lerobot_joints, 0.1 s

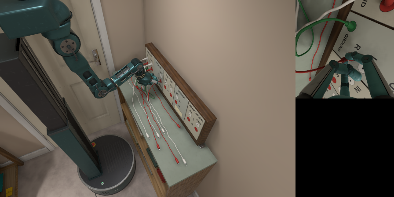R joints -12 6 102 -3 -97 14, 536 66 979, 77 -2 -63, 63 -2 77, 21, tips 0 30 106, 9 5 149, -14 8 153. Torso joints 836. Base. Camera 151 -727 1864, 23 59 -77, 92 -39 -2
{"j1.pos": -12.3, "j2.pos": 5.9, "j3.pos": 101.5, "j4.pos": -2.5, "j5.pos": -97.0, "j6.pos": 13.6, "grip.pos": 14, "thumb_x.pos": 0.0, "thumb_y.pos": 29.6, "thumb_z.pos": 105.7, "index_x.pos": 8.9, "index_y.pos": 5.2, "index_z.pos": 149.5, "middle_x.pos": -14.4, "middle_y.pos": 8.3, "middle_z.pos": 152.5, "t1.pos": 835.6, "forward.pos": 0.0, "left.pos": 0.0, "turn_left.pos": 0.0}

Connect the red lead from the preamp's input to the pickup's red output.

{"j1.pos": -12.2, "j2.pos": 7.5, "j3.pos": 99.7, "j4.pos": -2.5, "j5.pos": -96.7, "j6.pos": 13.6, "grip.pos": 4, "thumb_x.pos": 0.0, "thumb_y.pos": 29.1, "thumb_z.pos": 106.1, "index_x.pos": -6.3, "index_y.pos": -3.6, "index_z.pos": 138.7, "middle_x.pos": 2.1, "middle_y.pos": -0.8, "middle_z.pos": 143.6, "t1.pos": 835.6, "forward.pos": 0.0, "left.pos": 0.0, "turn_left.pos": 0.0}
